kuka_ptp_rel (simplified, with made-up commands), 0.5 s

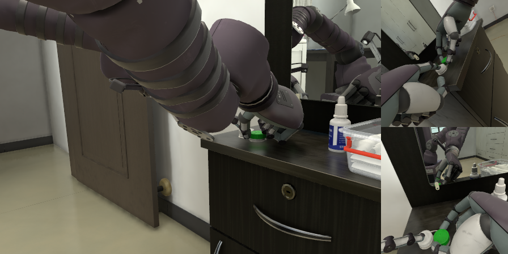R joints 81 45 62 108 -142 13 136, 677 -436 637, 49 51 -70, 74 -67 4, 9, tips 17 26 139, 15 63 139, 7 38 65, -9 36 58, -23 35 52. L joints -26 72 19 51 6 29 -51, 681 -305 597, 9 -29 -95, -31 90 -30, 0, tips 34 -88 106, 34 -147 122, 5 -32 67, -9 -30 61, -22 -30 56. Torso joints 181. Camera 92 -680 789, 81 54 -21, 55 -84 -4

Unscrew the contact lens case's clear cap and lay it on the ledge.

R: PTP_REL {A1 -2.33, A2 -2.30, A3 -4.76, A4 -2.91, A5 2.44, A6 -9.17, A7 -3.89}
R: GRIP(0.0)
R: SET_thumb({thumb_x 0.3, thumb_y -1.2, thumb_z 1.3})
R: SET_ring({ring_x 0.0, ring_y 1.6, ring_z -0.7})
L: PTP_REL {A1 -0.01, A2 0.31, A3 0.07, A4 -0.61, A5 -0.12, A6 0.31, A7 0.03}
L: SET_index({index_x -0.4, index_y 1.1, index_z 0.0})
